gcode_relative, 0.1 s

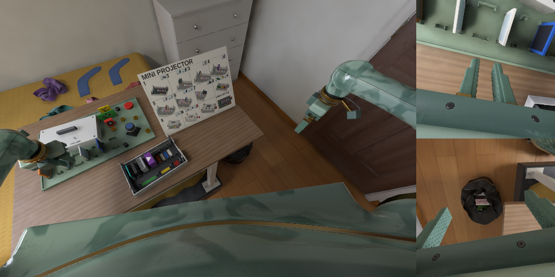R 400 -441 980, 0 0 -100, -56 83 0, 110. L 387 507 904, 16 6 -98, 43 -90 1, 20. Base. Head -8 60. Camera 100 -9 1464, 49 -7 -87, -13 -99 0

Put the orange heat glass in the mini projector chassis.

T2 G91 G1 X0.9 Y28.1 Z-0.1 A0.4 B-0.9 C-0.2 S19.7
